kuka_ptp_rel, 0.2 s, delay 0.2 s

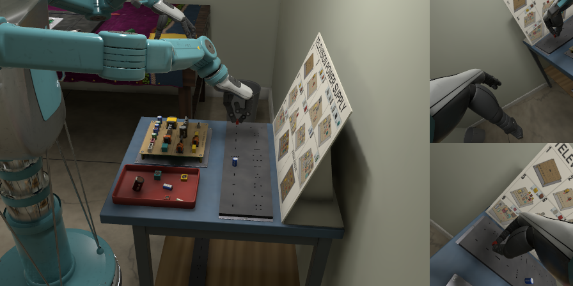R joints 93 8 -107 66 54 -62 83, 636 -48 60, 1 0 -100, 99 -17 1, 0, tips 15 38 124, 16 56 125, 7 44 69. L joints 47 51 -30 128 45 -97 47, 470 261 170, 0 0 -100, -100 0 0, 96, tips 15 12 123, 21 -106 124, 4 -106 125. Torso joints 318. Base. Camera 455 -1037 654, 10 82 -56, 99 -11 2

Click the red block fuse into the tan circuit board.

R: PTP_REL {A1 2.22, A2 4.07, A3 -1.65, A4 13.09, A5 -1.76, A6 -4.36, A7 7.95}
L: PTP_REL {A1 0.00, A2 0.03, A3 0.04, A4 -0.08, A5 0.05, A6 0.06, A7 -0.06}
